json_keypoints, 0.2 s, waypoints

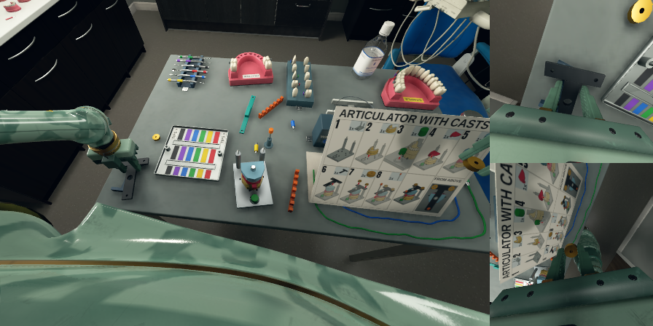R 364 -316 310, 0 0 -100, -77 -64 0, 23. L 303 456 28, -1 1 -100, 39 -92 -1, 35. Base. Head 15 60. Camera 102 17 592, 48 13 -87, 26 -97 0
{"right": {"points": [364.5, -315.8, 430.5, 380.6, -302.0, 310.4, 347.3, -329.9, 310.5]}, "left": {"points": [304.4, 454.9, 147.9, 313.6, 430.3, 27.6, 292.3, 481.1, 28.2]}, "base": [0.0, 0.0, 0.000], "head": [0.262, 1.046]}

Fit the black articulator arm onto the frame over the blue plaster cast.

{"right": {"points": [364.2, -316.6, 430.7, 377.3, -304.1, 310.7, 349.7, -327.5, 310.7]}, "left": {"points": [304.3, 456.2, 148.7, 310.8, 436.8, 28.6, 295.1, 475.5, 28.8]}, "base": [0.1, -0.1, 0.000], "head": [0.255, 1.031]}
